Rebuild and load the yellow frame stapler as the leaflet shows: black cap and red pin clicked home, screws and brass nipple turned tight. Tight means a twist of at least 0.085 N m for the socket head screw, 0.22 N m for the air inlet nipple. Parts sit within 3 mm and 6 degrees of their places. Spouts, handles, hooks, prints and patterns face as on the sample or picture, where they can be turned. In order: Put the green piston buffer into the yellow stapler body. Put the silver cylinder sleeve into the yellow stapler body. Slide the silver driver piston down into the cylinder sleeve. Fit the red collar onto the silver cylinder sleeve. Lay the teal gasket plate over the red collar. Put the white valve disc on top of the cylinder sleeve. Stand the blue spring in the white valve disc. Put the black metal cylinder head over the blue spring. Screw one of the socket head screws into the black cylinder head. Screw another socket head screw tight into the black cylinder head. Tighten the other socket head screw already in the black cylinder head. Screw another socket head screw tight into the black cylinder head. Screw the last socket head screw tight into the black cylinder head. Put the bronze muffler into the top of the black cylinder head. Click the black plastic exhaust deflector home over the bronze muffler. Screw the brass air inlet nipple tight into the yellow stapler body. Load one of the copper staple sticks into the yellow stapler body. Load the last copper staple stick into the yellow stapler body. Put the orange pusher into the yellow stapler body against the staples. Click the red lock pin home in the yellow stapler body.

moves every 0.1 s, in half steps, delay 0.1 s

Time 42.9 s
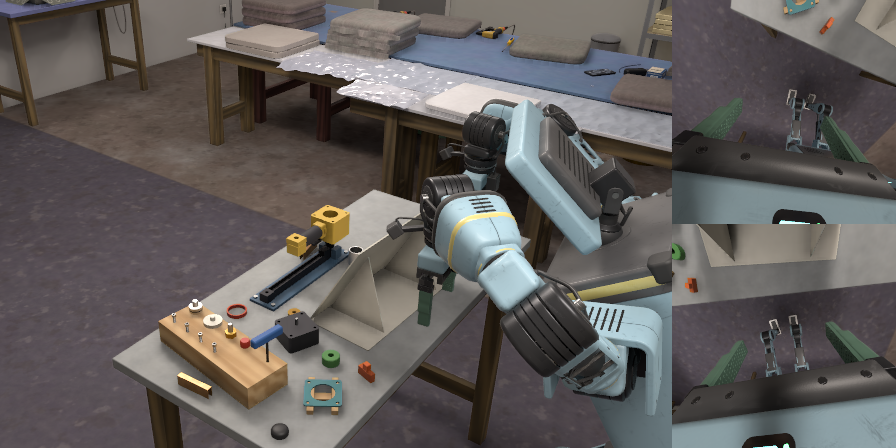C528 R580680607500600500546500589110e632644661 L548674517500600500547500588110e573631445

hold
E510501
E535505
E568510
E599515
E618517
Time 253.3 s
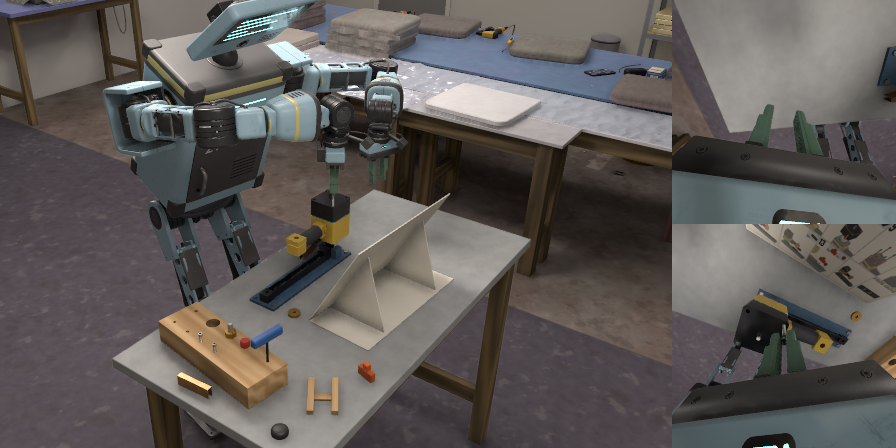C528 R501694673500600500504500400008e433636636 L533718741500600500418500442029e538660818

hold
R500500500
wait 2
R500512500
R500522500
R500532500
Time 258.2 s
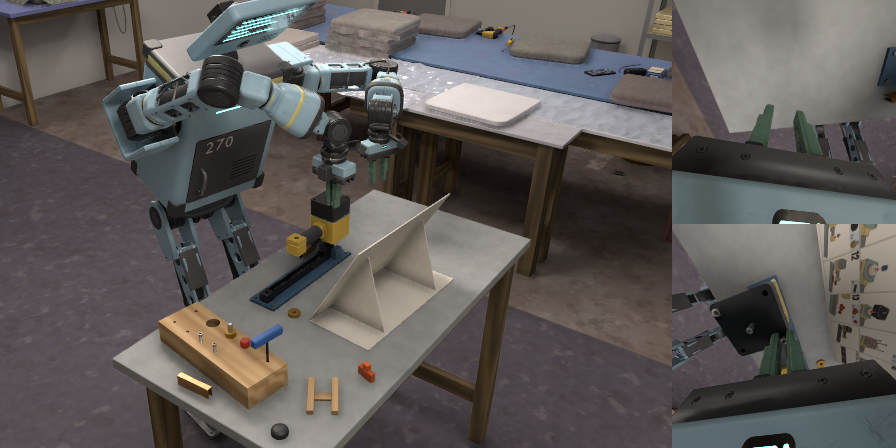C528 R501705673501600500575500434008e435615651 L533718741500600500418500442029e538660818

R499492498500456500500
R497496500500416500500
R497506500500398500500
R500506500500394500500
R498504501498392501500
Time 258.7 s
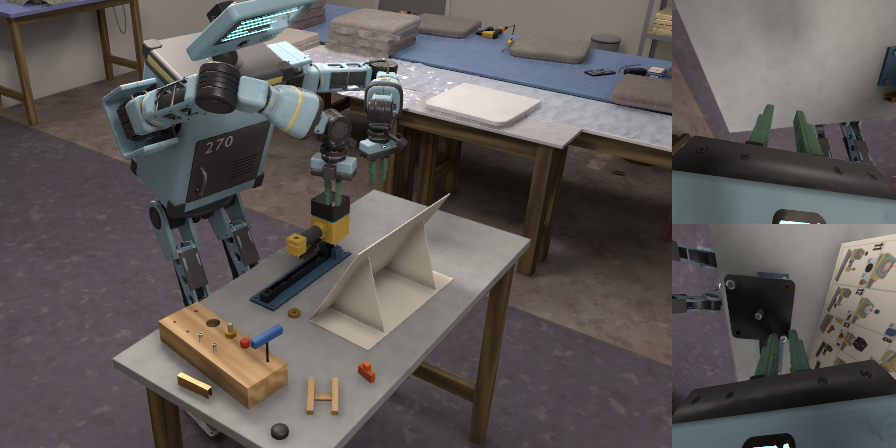C528 R501704673501600501598499480014e434618647 L533718741500600500418500442029e538660818

R498502501497394500500e498520484
R499502498499394498500
R499502498500394500500
R500504500498394501500
R500500500499394498500
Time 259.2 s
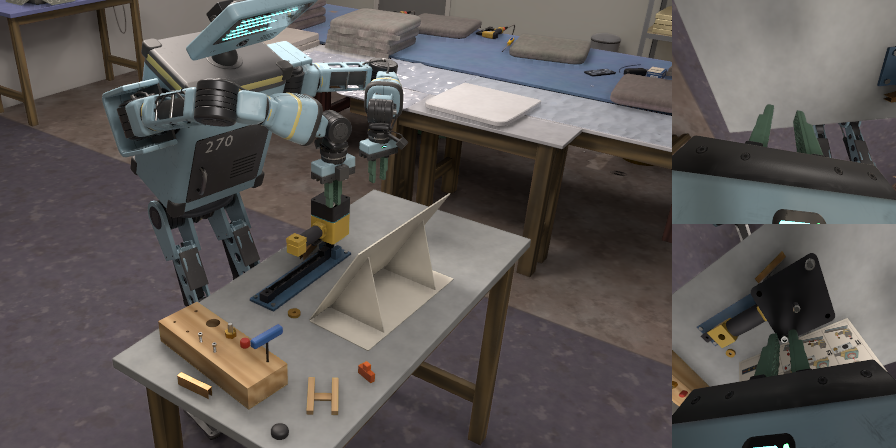C528 R500704673501600501570499572014e433625641 L533718741500600500418500442029e538660818

R500500500500394500500e498514491
R500500500500394500500
R500500500500394500500
R500500500500394500500
R500502500499394498500
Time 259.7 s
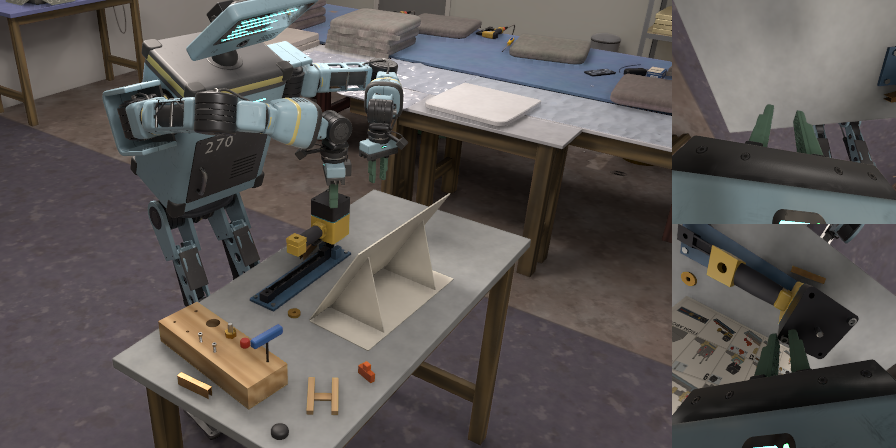C528 R501704673501600501477499597014e433631638 L533718741500600500418500442029e538660818

R500500500499394498500
R500500500498394501500
R500500500498394501500e500510497
R500502500500392500500
R500500500500394500500
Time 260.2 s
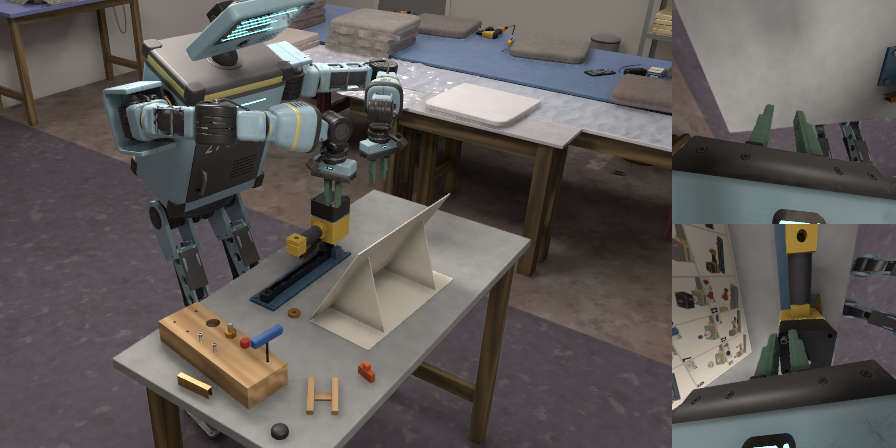C528 R501704673500600500406500533014e433636637 L533718741500600500418500442029e538660818

R500500500500394500500
R500500500500394500500
R500500500500394500500e498506497
R500500500500394500500
R500500500499394498500
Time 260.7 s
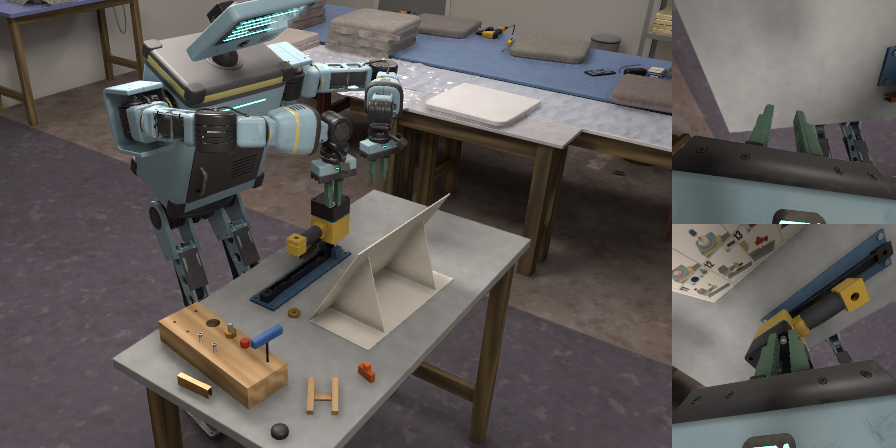C528 R501704673501600501421501439014e433639635 L533718741500600500418500442029e538660818

R500500500499394498500
R500500500498392501500
R500500500498400501500
R500500500500438500500
hold
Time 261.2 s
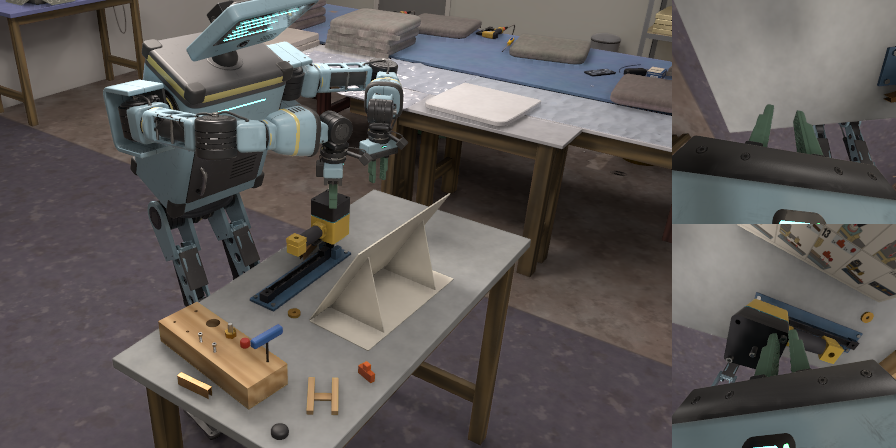C528 R501704673501600500508500400014e433643635 L533718741500600500418500442029e538660818

R500500500500498500500
hold
R500500500500508500485
R500500500500544500500e498490501
R500500500500584500500
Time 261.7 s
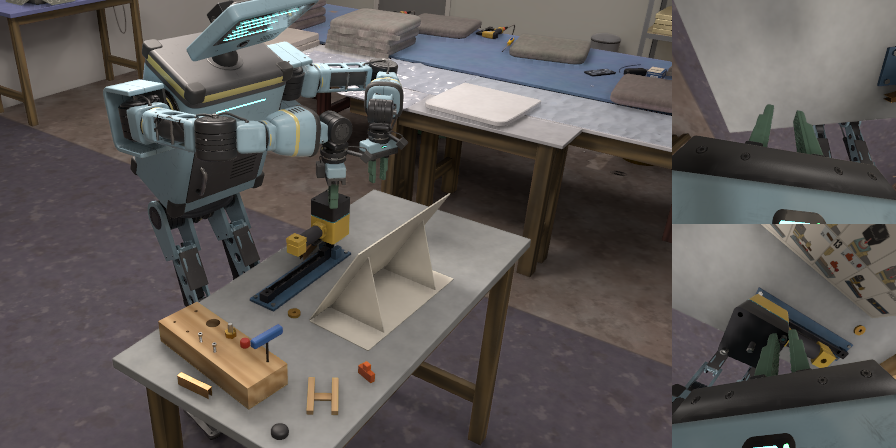C528 R501704673501600500515500401012e433643634 L533718741500600500418500442029e538660818

R499500498500604500500
R499500498500606500500
R499500498500606500500e500484503
R500500497500606500500
R500500497500606500500
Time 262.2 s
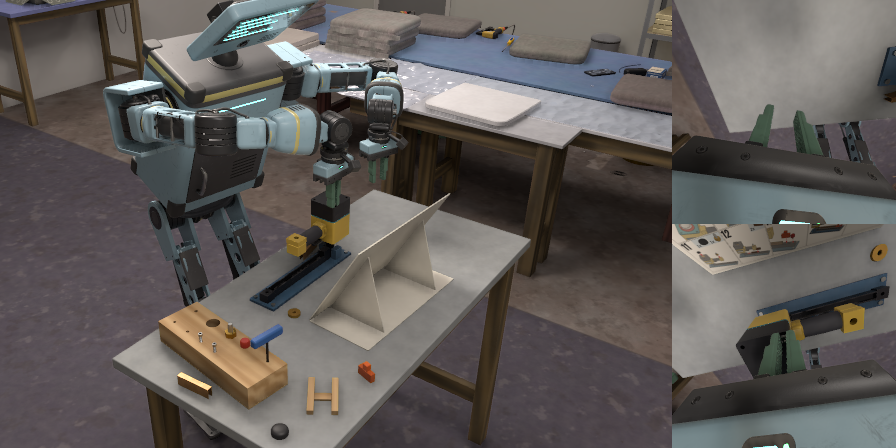C528 R501704674501600500432501427008e433640635 L533718741500600500418500442029e538660818

R500500497500606500500
R499500498500606500500
R499500498502608499500e498480504
R499498498502608499500
R498498497500606500500
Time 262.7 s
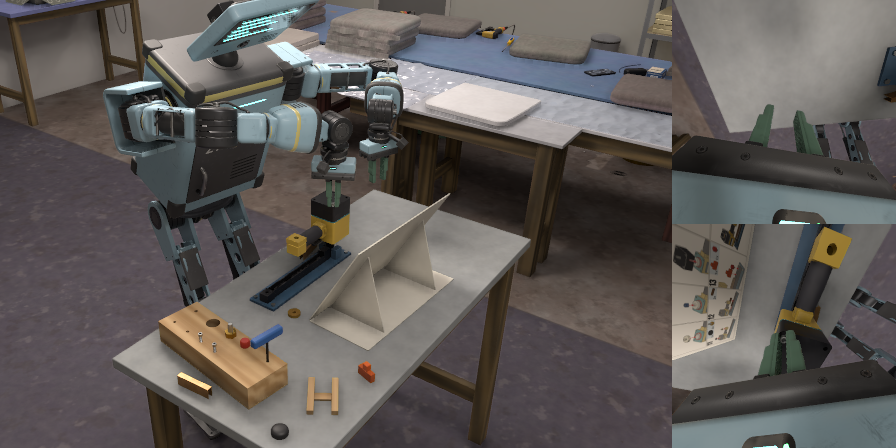C528 R501704674501600500402501518008e433636636 L533718741500600500418500442029e538660818

R498498497501606502500
R498498497501606502500
R499498498500606500500e500476510
R499498498500606500500
R499498498501606502500
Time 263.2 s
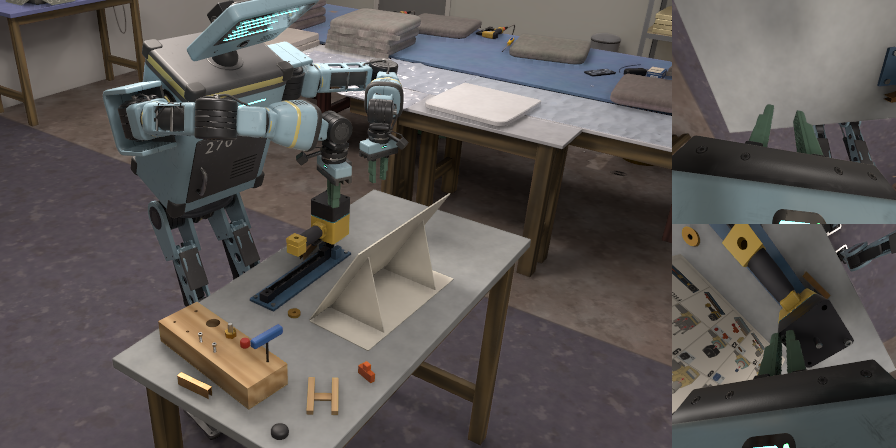C528 R501705673501600501462500593008e433632638 L533718741500600500418500442029e538660818

R497498500501606502500
R497498500501606502500
R497498500501606502500e501472514
R497498500500606500500
R498496501500608500500
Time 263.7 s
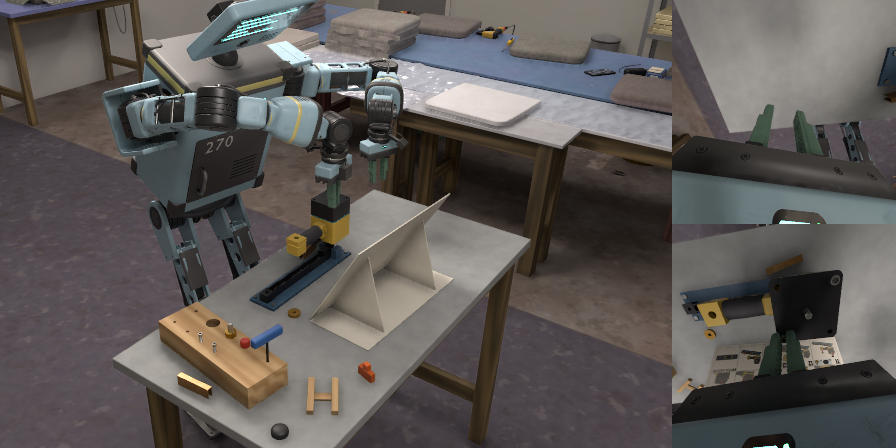C528 R501705673501600501557499582008e433626641 L533718741500600500418500442029e538660818

R498496501501606502500
R498496501501606502500
R498496501500606500500
R498496501502606499500
R501496502503606500500e501468527
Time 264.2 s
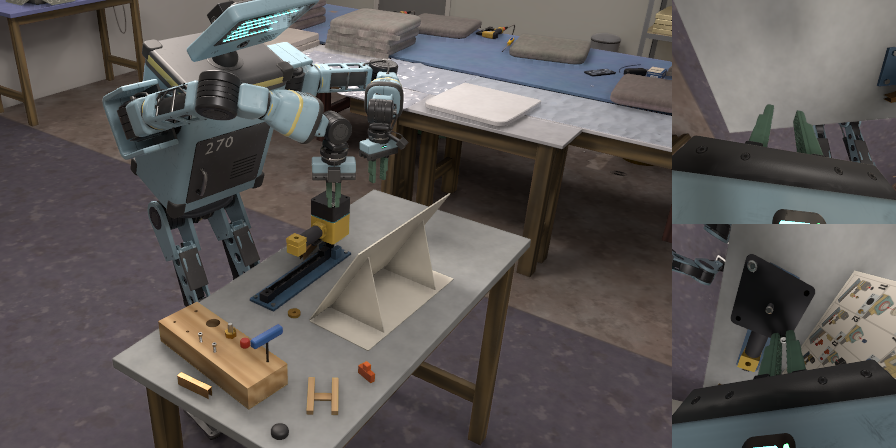C528 R501705673501600500600499495008e434620645 L533718741500600500418500442029e538660818

R501496502503598500500
R501496502500562500500
hold
hold
R501496502500500500500
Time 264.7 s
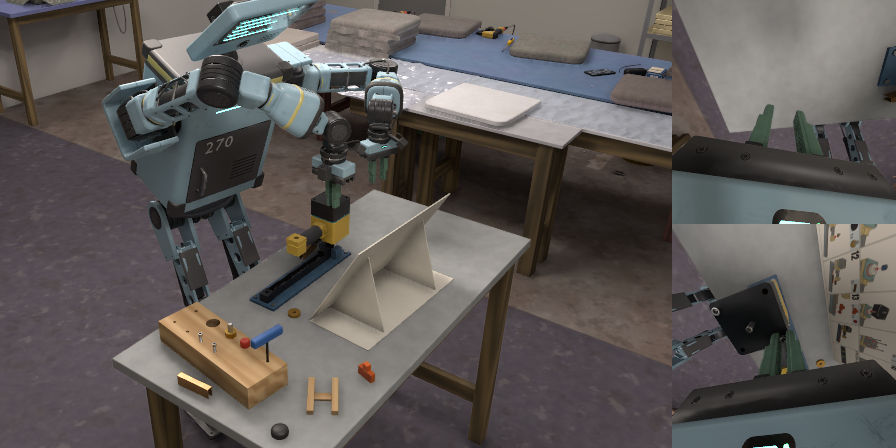C528 R500705673501600500575500434008e435615651 L533718741500600500418500442029e538660818

hold
hold
R501496502500454500510
R500496500500410500507
R499498498500394500500
R499502498500394500500
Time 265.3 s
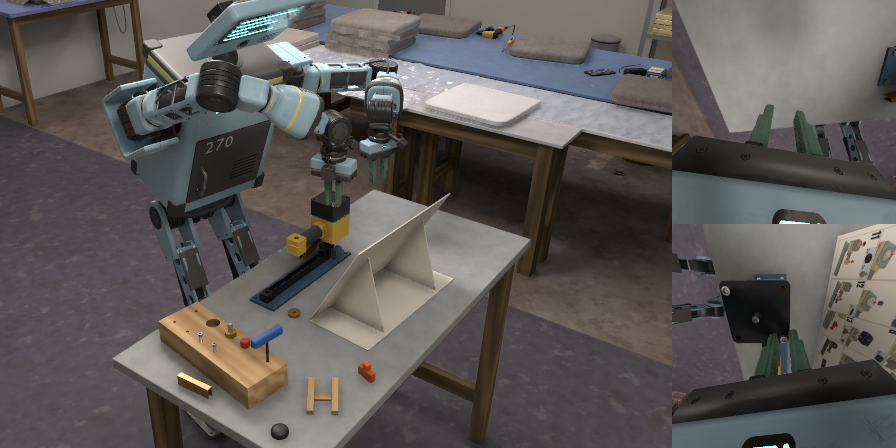C528 R501704673501600501596500471015e434617648 L533718741500600500418500442029e538660818

R499502498497394500500
R499502498497394500500
R500500500500394500500
R500500500500394500500
R500502500500394500500
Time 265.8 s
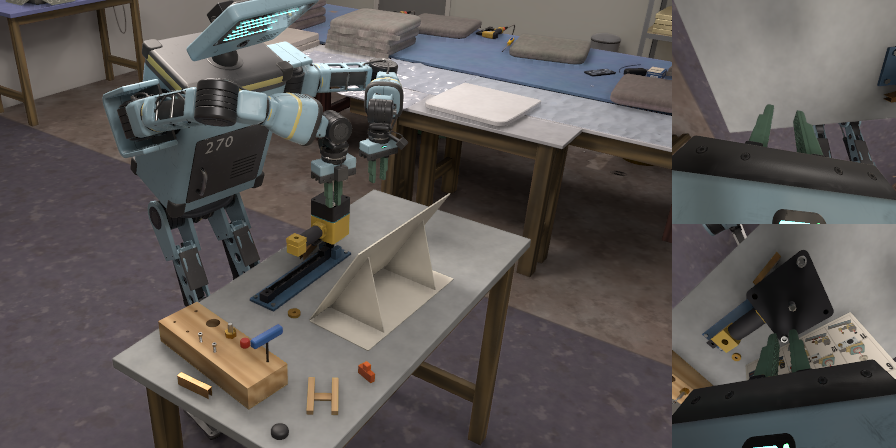C528 R501704673501600501576499565015e433624642 L533718741500600500418500442029e538660818

R500502500500394500500
R500500500499394498500e498514491
R500500500499394498500
R500500500500394500500
R499502498498394501500
